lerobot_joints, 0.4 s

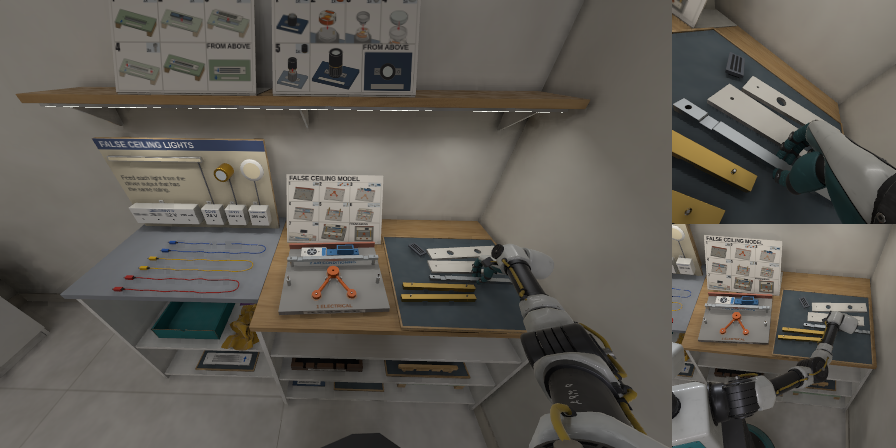R joints 27 53 47 59 -50 -16, 449 -696 826, 4 4 -100, 93 -36 2, 11, tips 15 35 125, 21 61 124, 4 61 123, -10 40 66, -21 39 60. Torso joints 353. Base. Camera 91 -33 1469, 77 -25 -59, -30 -95 1
{"j1.pos": 27.3, "j2.pos": 52.7, "j3.pos": 46.6, "j4.pos": 58.8, "j5.pos": -49.9, "j6.pos": -16.2, "grip.pos": 12, "thumb_x.pos": 14.7, "thumb_y.pos": 34.7, "thumb_z.pos": 125.0, "index_x.pos": 21.4, "index_y.pos": 61.1, "index_z.pos": 124.4, "middle_x.pos": 3.7, "middle_y.pos": 61.1, "middle_z.pos": 123.3, "ring_x.pos": -9.9, "ring_y.pos": 40.2, "ring_z.pos": 66.2, "little_x.pos": -21.5, "little_y.pos": 39.1, "little_z.pos": 59.8, "t1.pos": 352.9, "forward.pos": 0.0, "left.pos": 0.0, "turn_left.pos": 0.0}

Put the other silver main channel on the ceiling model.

{"j1.pos": 24.2, "j2.pos": 54.9, "j3.pos": 52.2, "j4.pos": 59.3, "j5.pos": -51.3, "j6.pos": -11.8, "grip.pos": 0, "thumb_x.pos": 14.0, "thumb_y.pos": 47.6, "thumb_z.pos": 121.0, "index_x.pos": 21.0, "index_y.pos": 55.6, "index_z.pos": 122.7, "middle_x.pos": 4.1, "middle_y.pos": 55.1, "middle_z.pos": 120.5, "ring_x.pos": -10.1, "ring_y.pos": 40.3, "ring_z.pos": 66.5, "little_x.pos": -20.8, "little_y.pos": 39.1, "little_z.pos": 59.4, "t1.pos": 352.9, "forward.pos": -0.1, "left.pos": 0.1, "turn_left.pos": 0.0}
